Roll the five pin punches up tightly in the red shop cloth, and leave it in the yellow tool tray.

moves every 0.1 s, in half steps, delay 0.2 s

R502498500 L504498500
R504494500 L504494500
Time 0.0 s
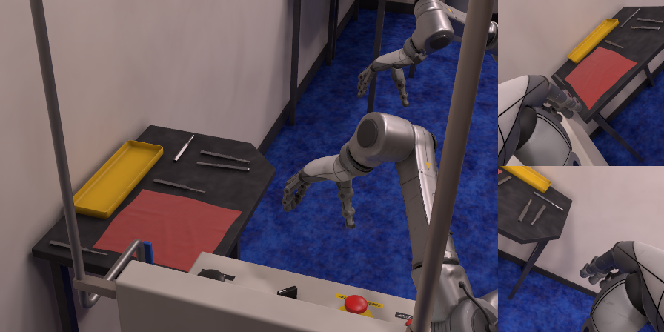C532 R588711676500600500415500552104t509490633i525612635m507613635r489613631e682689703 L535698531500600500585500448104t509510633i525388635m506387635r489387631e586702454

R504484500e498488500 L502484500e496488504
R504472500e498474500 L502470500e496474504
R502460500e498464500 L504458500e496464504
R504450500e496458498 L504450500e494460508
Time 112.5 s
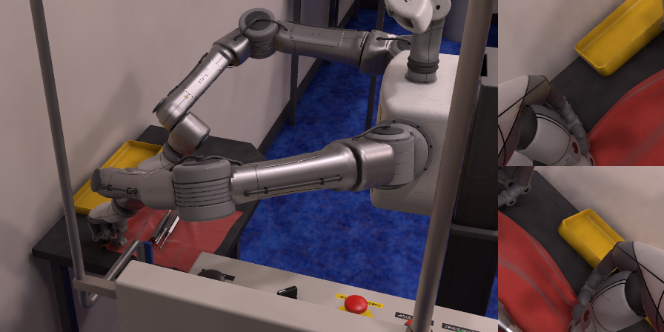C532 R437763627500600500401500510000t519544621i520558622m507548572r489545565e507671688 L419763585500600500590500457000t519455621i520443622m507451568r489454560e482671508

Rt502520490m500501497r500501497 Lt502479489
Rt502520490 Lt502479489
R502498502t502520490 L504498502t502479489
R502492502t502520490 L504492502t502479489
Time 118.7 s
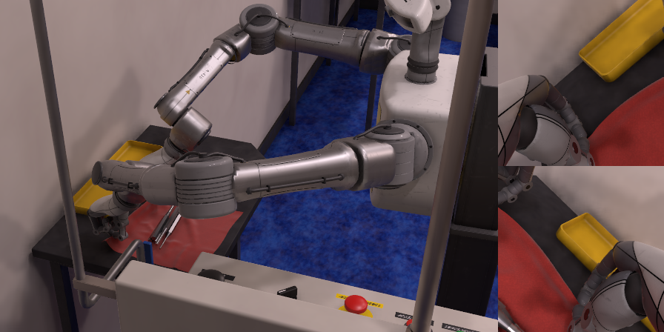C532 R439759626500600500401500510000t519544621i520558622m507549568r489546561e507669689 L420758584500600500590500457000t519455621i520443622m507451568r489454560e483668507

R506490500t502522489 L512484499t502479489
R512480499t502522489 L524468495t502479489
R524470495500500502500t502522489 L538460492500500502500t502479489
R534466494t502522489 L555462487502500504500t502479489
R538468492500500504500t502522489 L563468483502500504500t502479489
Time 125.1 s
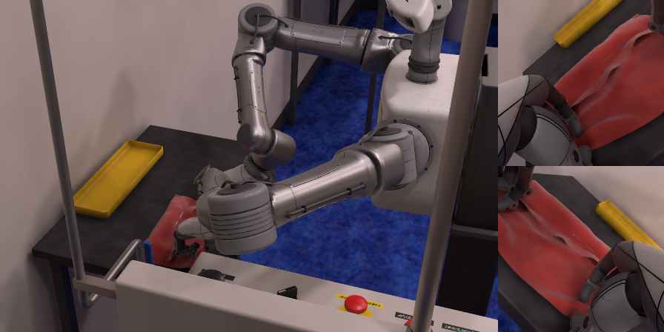C532 R486763612495600500401495510007t517534621i518568623m507547579r489543570e506666682 L469763571495600502590505457000t519458619i520442618m507454577r489456569e498668485

Rt502522492i504479489r500500497 L502498500t500487496i501511496m500500497r500500497
Rt502520492i504481490m500500496r500500497 Lt501485495i503513495m500500497r500499497
R500498502t501517493i503484492m500500497r500500497 L500498502t501483493i503514493m500500497r500499497
Rt502518493m500500497r500500497 Lt501482492i503516492m500500497r500499497
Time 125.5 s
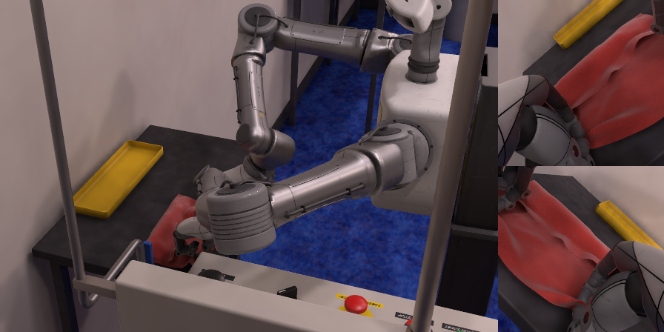C532 R485763612495600500401495510000t519544620i520559620m507547577r489543569e506666682 L469763571495600502590505457000t519457620i520442620m507454573r489456565e498668484

Rt501518492i503484491m500500497r500500497 Lt502481491m500500497r500499497
Rt502519492i504483491m500500497r500501497 Lt502481491m500499498
Rt502519491m500500497r500501497 Lt502480492i503517491m500499498r500499499
Rt502519491m500500497r500501497 Lt502481492m500499499r500499499
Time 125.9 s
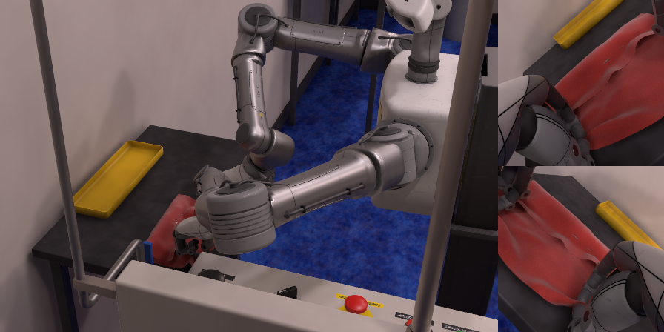C532 R485763612495600500401495510000t519544620i520559621m507547573r489544565e506666682 L469763571495600502590505457000t519457620i520443620m507453570r489455561e498668485

R502498500t502520491i504482490m500501497 Lt502480491m500499499
R500492500t502520491r500501498 L500492502t502479490i503518489
R500484502t502520491m500501498 L498484502t502479490
R498476504t502521490i504482489m500501499r500502499 L496476502t502479490
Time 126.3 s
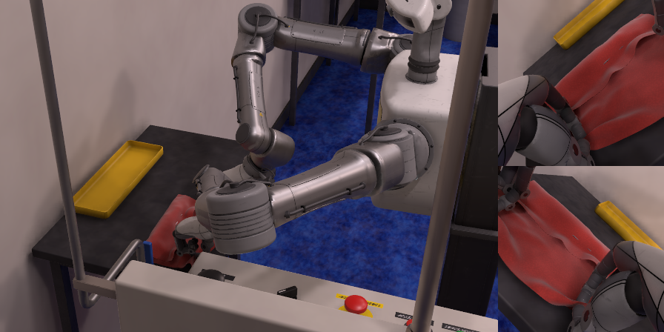C532 R485762612495600500401495510000t519543621i520558621m507547569r489545562e506666682 L469763571495600502590505457000t519457621i520443621m507452568r489454560e498668485

R496474504t502521490 L496472504t502479490
R498482502t502521490 L498480504t502479490
Rt502521490 Lt502479490
Rt502521490 Lt502479490
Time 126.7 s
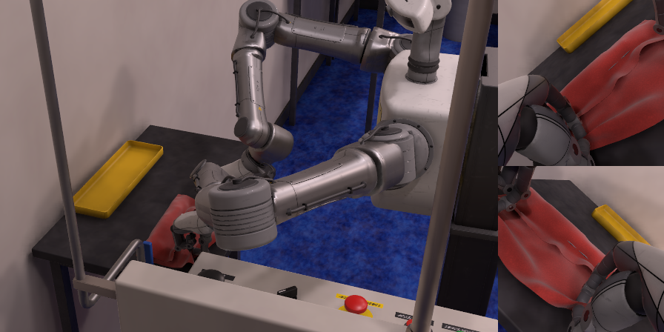C532 R484758613495600500401495510000t519543621i520558621m507549567r489547560e506662683 L467758572495600502590505457000t519457621i521442621m507452568r489454560e499665484

Rt502521490 Lt502479490i503519489
R502498502t502521490 Lt502479490
Rt502521490 Lt502479490
Rt502521490 Lt502479490
Rt502521490 Lt502479490
Rt502521490 Lt502478490
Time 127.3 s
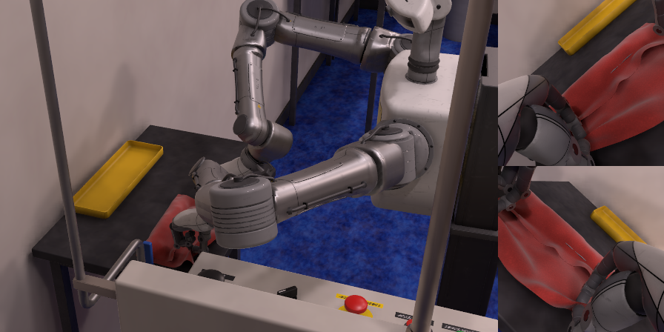C532 R484758613495600500401495510000t519543621i520558621m507549567r489547560e506662683 L467758572495600502590505457000t518457622i520443622m507452568r489454560e499665484

Rt502521490 Lt502478490
Rt502521490 Lt503478490
Rt502521490 Lt503478489
R494486506500500498500t502521490 L496488502498500498500t502478489
R481468511498500494500t502521490 L486474501496500496500t502478489
R465456516498500490500t502521490 L472464505496500492500t502478489
R451454520499500488500t502521490 L458460508495500488500t502478489
R441460521499500484500t502521490 L449464512493500486500t502478489e483470529
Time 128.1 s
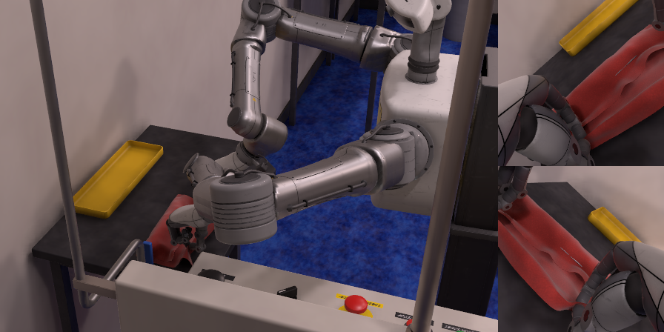C532 R480752615499600500400499510000t519543621i520558621m507549567r489547560e508658687 L464754572499600500590501457000t518457622i520443622m507452568r489454560e499661485

R435468523497500482500t502521490 L445472515493500484500t502478489
R431478523497500482500t502521490 L441480517493500482500t502478489
R431488523497500482500t502521490 L441488517491500482500t502478489
R431500523497500482500t502521490 L441500515491500482500t502478489
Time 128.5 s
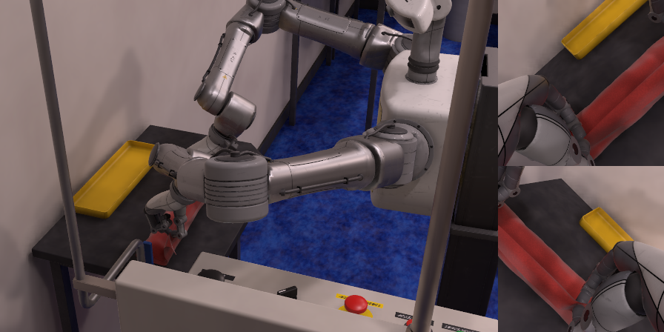C532 R466745619513599499401513510000t519543621i520558621m507549567r489547560e511656693 L452748575511599494589487457000t518457622i520443622m507452568r489454560e495657492

R431514523497500482500t502521490 L443512515491500482500t502478489
R435528521497500480500t502521490 L447526516491500482500t502478489
R439540519497500480500t502521490 L453536516493500482500t502478489
R449546516499500486500t502521490 L463540512495500488500t502478489
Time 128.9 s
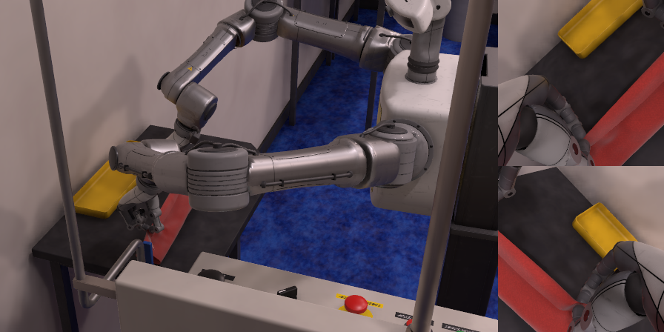C532 R451748623528596497404528509000t519543621i520558621m507549567r489547560e509664692 L440750578526596487586471458000t519457621i520443622m507452568r489454560e486661502

R461550512t502521490 L474540507t502478489
R478544509500500500500t502521490 L486532503t502478489
R490534508t502521490 L494524502t502478489
R496522504t502521490 L498514502t502478489
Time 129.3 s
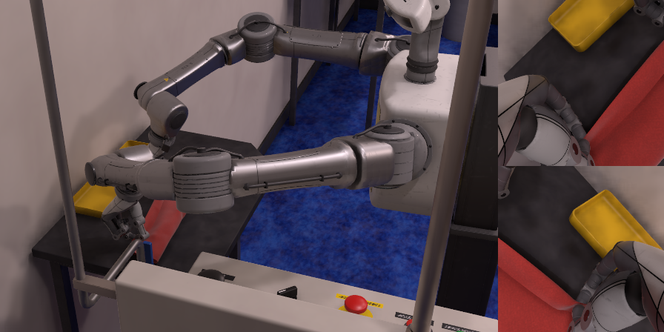C532 R442757626535594496407535509000t519543621i520558621m507549567r489547560e506675687 L433759580532594485584465459000t519457621i520443622m507452568r489454560e482668509

R500510504t502521490 Lt502478489
Rt501517492i503485491m500499502r500499501 Lt502482492i503516491m500500501r500500501
Rt500506498i501496498m500498504r500498505 Lt500494497i501504497m500502504r500501505
Rt499494501i499506502m500499509r500496508 Lt499506500i499493501m500503508r500503508
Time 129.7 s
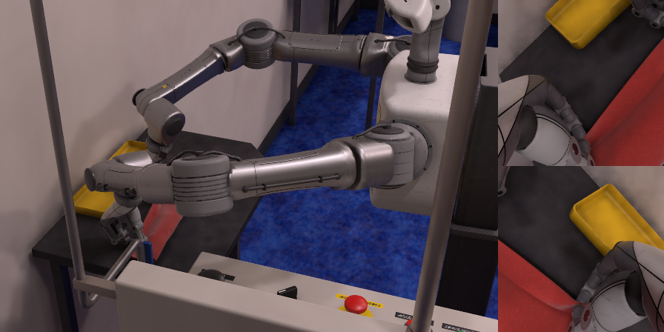C532 R441760626534594497407534509000t519543621i520558621m507549568r489547560e506677686 L433761580531594485584465459000t519457621i520443622m507452568r489454560e481669510

Rt498491501i498509502m500501508r500499507 L502498500t498508501i498490502m500501507r500501506
Rt498490501i498510502m500500508r500499506 Lt498510502i497490503m500500505r500501506
Rt499495501i499505501m500499504r500500504 Lt499505501i499495502r500501504
Ri500501500m499500502 Li500499500m500500502r500501503
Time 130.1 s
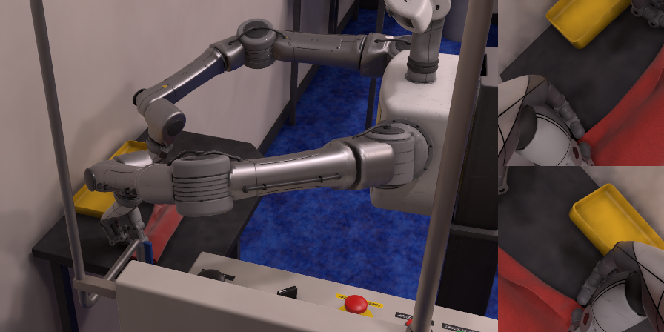C532 R441761626534594497406534509005t517535622i518566624m507548578r489544569e506677686 L433761580531594485584465459005t517464622i518433624m507454576r489456568e481669510

Ri500499500m499500501 Li500501500m500500503
Rt500501500m500500501
Li500501500m500499502
hold
hold
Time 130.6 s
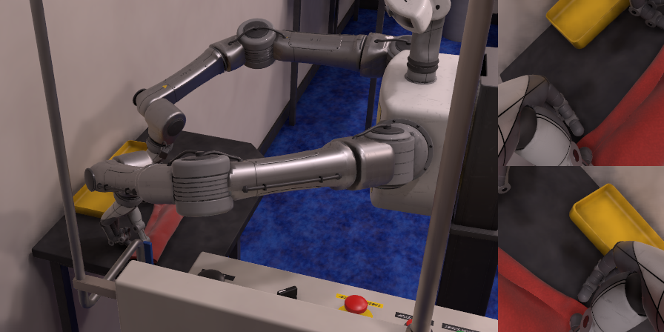C532 R441761626534594497406534509006t517534623i518567624m507547580r489544571e506677686 L433761580531594485584465459007t517466622i518433624m507454579r489457571e481669510

R504488500 L502486502
R504474500t500499500i500501500 L502474502t500501500i500499500
R504462500t499495500i499504500 L506462500t499505500i499495500e502478502
R508456500t499492500i499508500 L510456498500500502500t499508500i499492500e506476494
R520458501500500508500t499489500i499510500 L516458495504500508500t499510500i499490500e513480481
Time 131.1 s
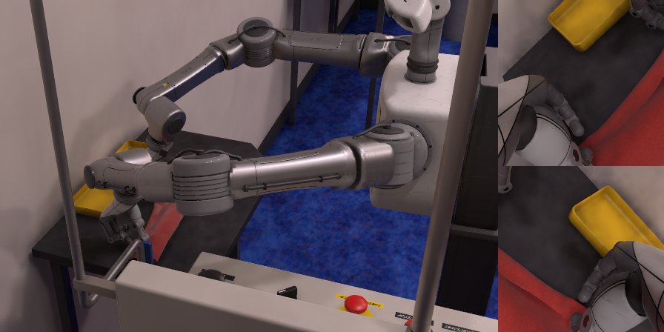C532 R441757626534594497406534509007t517534623i518568624m507547580r489544571e506674687 L433758580531594485584466459008t517466622i518432624m507453580r489457571e482666509

R530466497501500516500t498489500i499511500 L522468491507500514500t498511500i499490500e519478471
R538478496503500522500t498489503i499511503 L527480489509500520500t498511503i499489503e524480465
R540488494503500524500t498490505i499511506 L527490489509500522500t497512506i499489506
R540496494501500522500t498489507i500508507e508464506 L526494491509500520500t497512507i499490507
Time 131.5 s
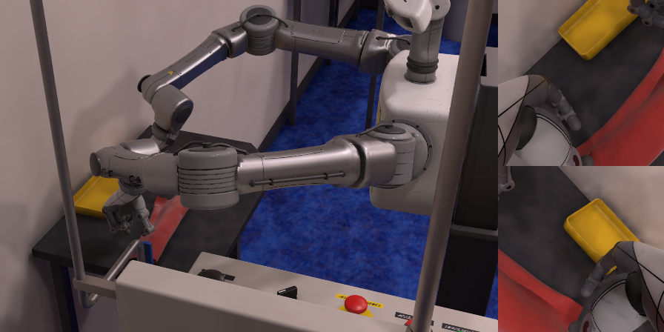C532 R445750626526597497404526509025t515522623i517580624m507547580r489544571e508666692 L436750579523597488587474458026t515478623i517420624m507453580r489457571e487660502

R536500496501500520500i500505505e506470502 L524498493509500518500t498507505i500495505
R532502498503500518500t499496503 L522500493509500516500
R528502497501500516500i500501501 L520500493507500514500t500501501
R524498497501500512500 L516500495506500510500
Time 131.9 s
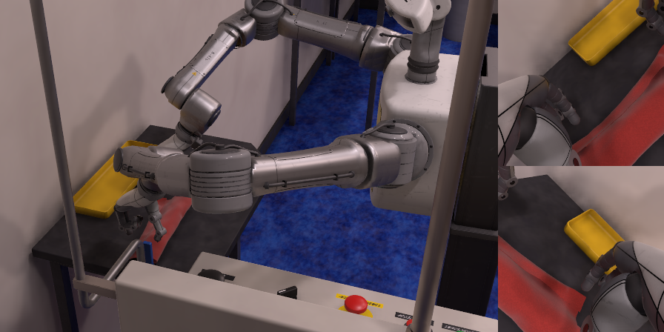C532 R453749624509600499401509509043t512510630i516591632m507547580r489544571e510659693 L440750577508600496590491457044t512491630i516408632m507453580r489457571e491658495

R518498499502500508500 L514498499504500508500t500499500
R510500500 Lt500499500
R506500502500500502500 L504500500500500502500
hold
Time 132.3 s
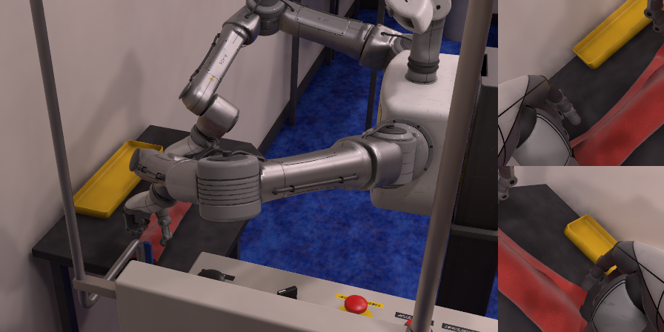C532 R456750623501600500400501509043t512510631i516592633m507547580r489544571e510657693 L443750576500600500590500456043t512490631i516409633m507453580r489457571e494659492

R502498500
hold
hold
R504520502 L504518502
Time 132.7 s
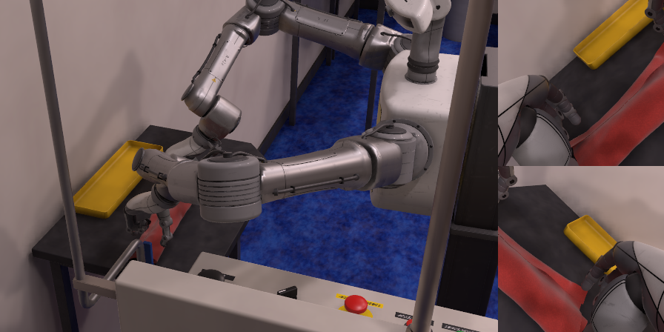C532 R456750623500600500400500510043t512510631i516592633m507547580r489544571e510657693 L443750576500600500590500456043t512490631i516409633m507453580r489457571e494659492

R504542502 L504540502
R502544502 L502544500
R500532500t501502498i500498498 L502534500t500498498i500501498
R504518500t500503500i500498500 L502518502t500497500i500502500
